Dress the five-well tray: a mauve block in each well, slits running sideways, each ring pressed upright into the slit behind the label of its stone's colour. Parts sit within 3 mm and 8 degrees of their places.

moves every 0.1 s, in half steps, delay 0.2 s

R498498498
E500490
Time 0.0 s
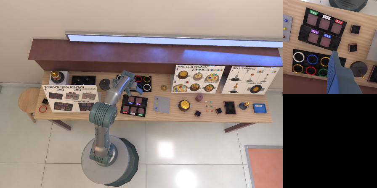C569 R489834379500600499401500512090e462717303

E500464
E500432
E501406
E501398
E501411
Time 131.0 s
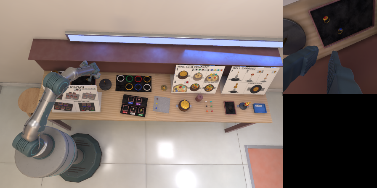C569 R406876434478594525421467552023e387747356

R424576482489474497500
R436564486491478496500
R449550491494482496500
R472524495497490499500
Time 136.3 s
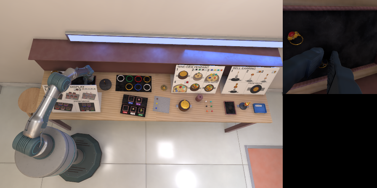C569 R384906435469594510411467531014e380773370

R519422493502516506500
R537408495505526509500
R551404498507534512500
R557402499510536515500
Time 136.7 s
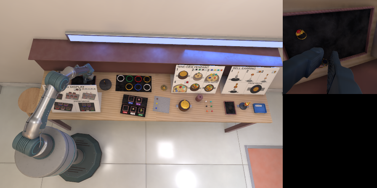C569 R387892435468593515414464538014e381763367

R559402498509536516500
R560400500512536514500
R560402502511538514500
R564410499513542518500
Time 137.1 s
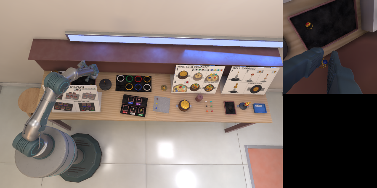C569 R400872435464588530432453556014e387749357

R569420497513544521500
R572438494513546526500
R571454495512548528500
R568470493513548530500
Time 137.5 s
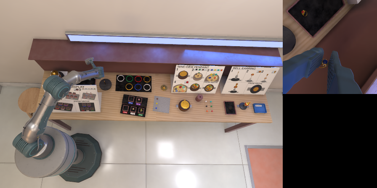C569 R415854435465580549459440569014e393739347

R568478491513548530500
R568488488512548532500
R568492485510548532500
R568498482510548532500
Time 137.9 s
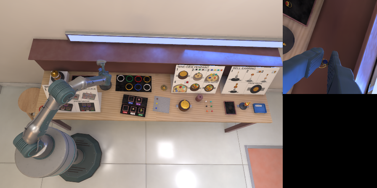C569 R430848434470567568500429570014e400738340

R567506476511546531500
R566516467510546532500
R566522462510546533500
R564530456509546533500
